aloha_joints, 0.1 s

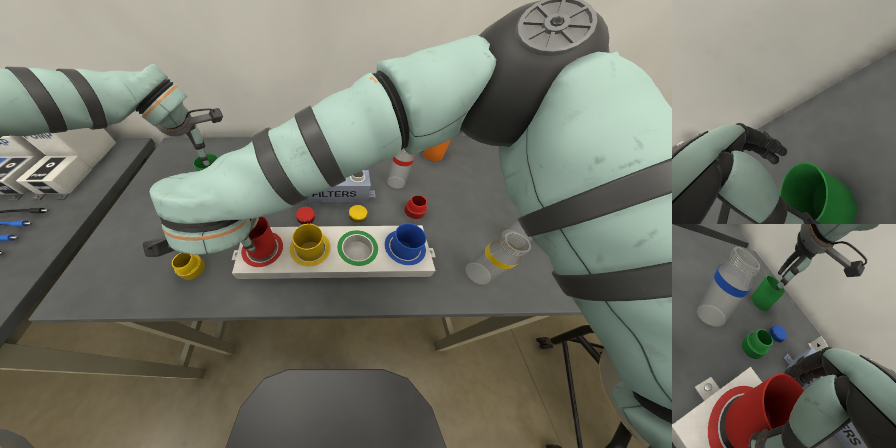R joints 124 14 -90 100 -136 91 -99, 408 159 93, 0 0 -100, 99 17 0, 52, tips 13 7 105, 17 71 105, 3 72 105. L joints 110 69 -106 87 -127 70 -120, 645 334 91, 0 0 -100, -87 -50 0, 73, tips 13 3 104, 18 -82 105, 3 -82 105. Torso joints 192. Base. Head 0 43. Camera 174 2 441, 59 0 -81, 0 -100 0
[1.919, 1.208, -1.853, 1.516, -2.223, 1.226, -2.087, 0.90, 0.013, 0.003, 0.104, 0.018, -0.082, 0.105, 0.003, -0.082, 0.105, 2.173, 0.249, -1.570, 1.740, -2.376, 1.594, -1.734, 0.65, 0.013, 0.007, 0.105, 0.017, 0.071, 0.105, 0.003, 0.072, 0.105, 0.192, 0.000, 0.000, 0.000, 0.000, 0.751]

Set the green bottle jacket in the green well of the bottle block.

[1.912, 1.216, -1.855, 1.529, -2.231, 1.221, -2.076, 0.90, 0.013, 0.003, 0.104, 0.018, -0.082, 0.105, 0.003, -0.082, 0.105, 2.167, 0.244, -1.576, 1.742, -2.383, 1.591, -1.723, 0.46, 0.014, 0.028, 0.102, 0.017, 0.058, 0.104, 0.003, 0.064, 0.104, 0.192, 0.000, 0.000, 0.000, 0.000, 0.751]
